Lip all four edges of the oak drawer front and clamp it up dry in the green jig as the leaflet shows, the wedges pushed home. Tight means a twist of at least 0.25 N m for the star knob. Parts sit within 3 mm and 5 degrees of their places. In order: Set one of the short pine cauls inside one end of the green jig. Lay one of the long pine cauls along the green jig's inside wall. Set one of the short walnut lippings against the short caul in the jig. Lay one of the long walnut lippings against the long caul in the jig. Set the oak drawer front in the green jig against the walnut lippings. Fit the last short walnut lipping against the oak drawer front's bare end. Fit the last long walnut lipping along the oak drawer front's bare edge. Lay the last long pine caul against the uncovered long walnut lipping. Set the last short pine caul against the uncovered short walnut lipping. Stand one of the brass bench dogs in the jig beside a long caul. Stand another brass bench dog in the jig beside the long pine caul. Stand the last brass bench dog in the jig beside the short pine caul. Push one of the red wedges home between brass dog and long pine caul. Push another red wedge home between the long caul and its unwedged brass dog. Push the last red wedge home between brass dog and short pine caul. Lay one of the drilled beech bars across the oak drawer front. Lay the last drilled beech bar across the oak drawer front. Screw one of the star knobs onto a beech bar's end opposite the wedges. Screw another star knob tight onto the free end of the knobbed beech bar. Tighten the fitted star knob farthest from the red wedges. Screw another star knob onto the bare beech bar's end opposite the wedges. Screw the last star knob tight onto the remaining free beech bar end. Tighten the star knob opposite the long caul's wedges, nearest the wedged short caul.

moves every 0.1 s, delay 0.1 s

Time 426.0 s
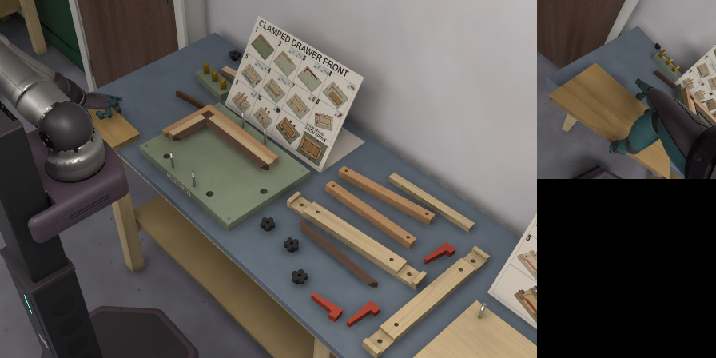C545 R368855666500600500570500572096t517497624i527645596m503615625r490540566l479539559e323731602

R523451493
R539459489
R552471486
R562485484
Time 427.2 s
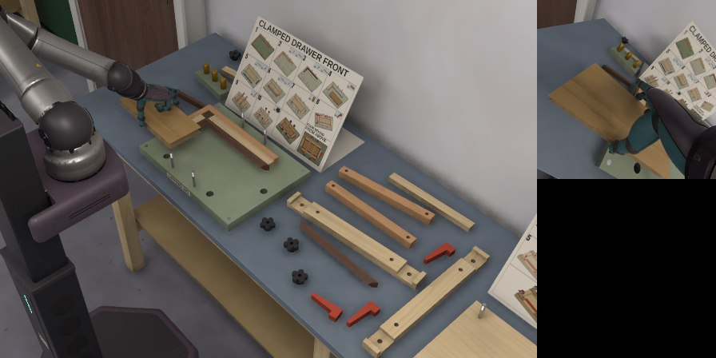C545 R419836649500600500569500572096t517497624i527645596m503615625r490540566l479539559e333732613

R554496456e538528533
R552497453500499499500e545526533
R550497451e553526531
R549498450e560527529
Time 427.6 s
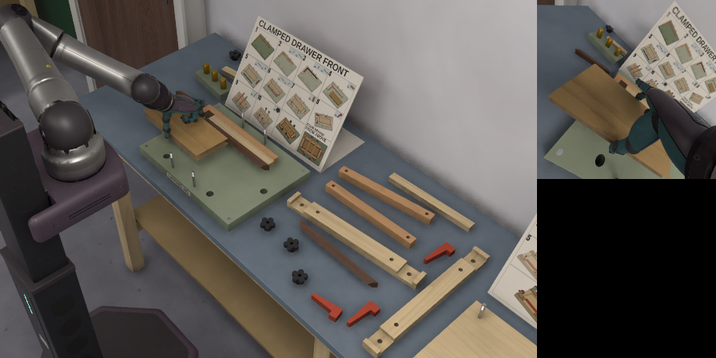C545 R438836635500600500569500573096t517497624i527645596m503615625r490540566l479539559e345743624

R546500452e563526525
R537507461500500500500e557526518
R526513472e542524512
R513513485
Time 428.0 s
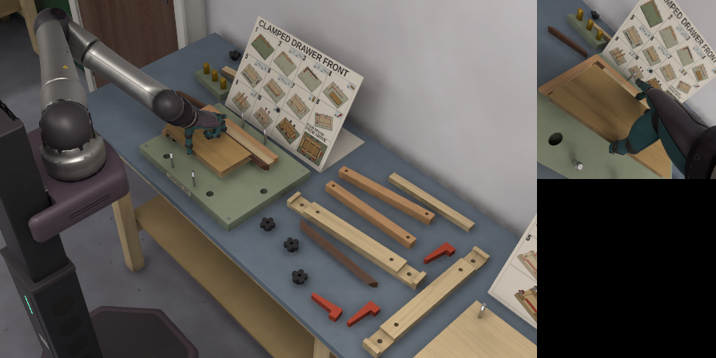C545 R454836619500600500568500573096t517497624i527645596m503615625r490540566l479539559e366752634

R505506493
hold
R500499498
hold
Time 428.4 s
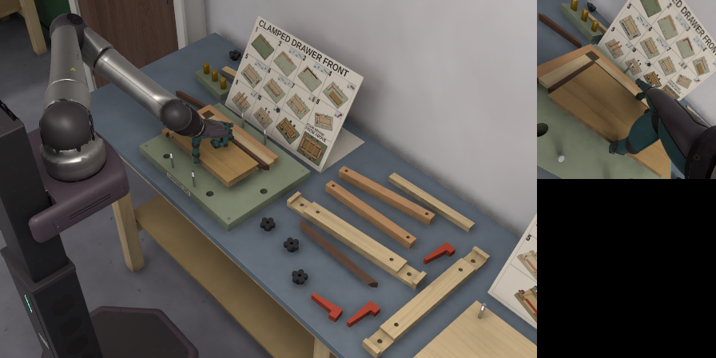C545 R458840616500600500568500573096t517497624i527645596m503615625r490540566l479539559e372756635

hold
hold
R500506498
R499513497500499499500
